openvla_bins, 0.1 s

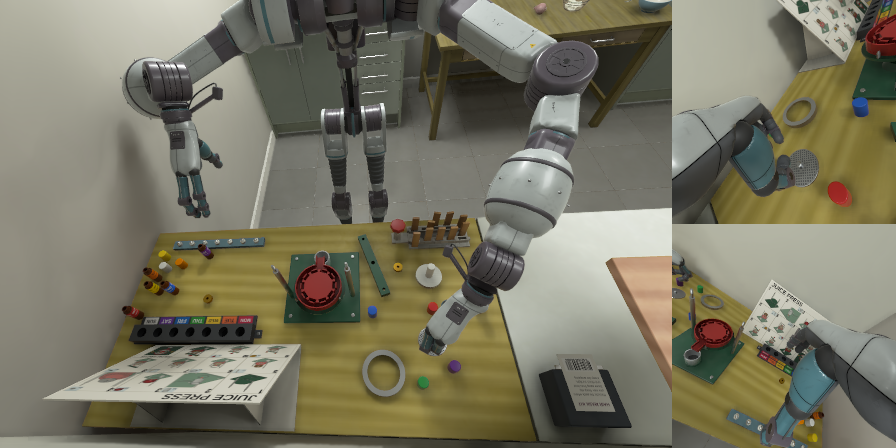R -323 -95 784, 13 56 82, -2 83 -56, 119, tips 21 -23 146, 30 139 148, 6 140 149. L 255 284 771, 7 61 79, 66 -62 42, 12, tips 24 -35 133, 26 -81 135, 9 -54 93. Base. Camera 899, -13 -55 -82

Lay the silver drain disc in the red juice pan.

128 128 128 128 128 128 255 128 128 128 128 128 128 128 128 128 129 133 135 128 128 128 25 128 128 128 128 128 128 128 128 128 128 128 128
